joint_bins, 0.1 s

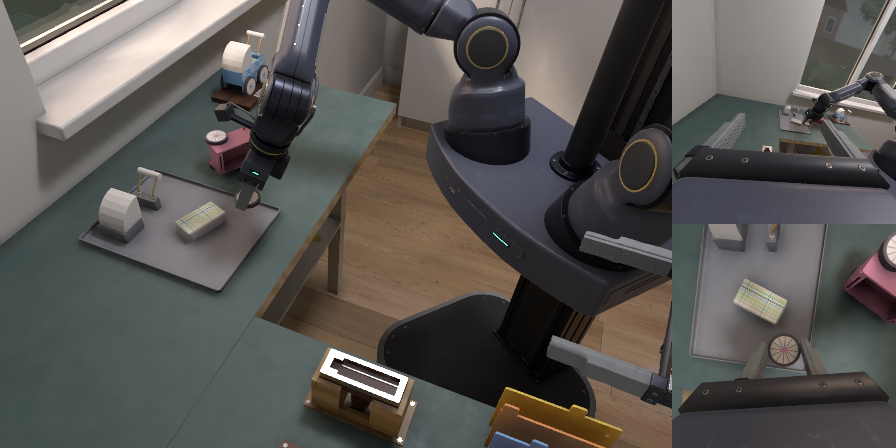R joints 37 54 48 108 82 -63 103, 510 -252 69, 30 -22 -93, -61 -80 0, 47. L joints 65 11 14 110 63 91 54, 386 329 359, 57 -82 -7, -81 -57 15, 110. Torso joints 530. Camera 721 500 724, -34 -64 -69, -89 45 3

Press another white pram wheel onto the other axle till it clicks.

137 118 130 129 136 129 129 86 128 128 128 128 128 128 128 255 128
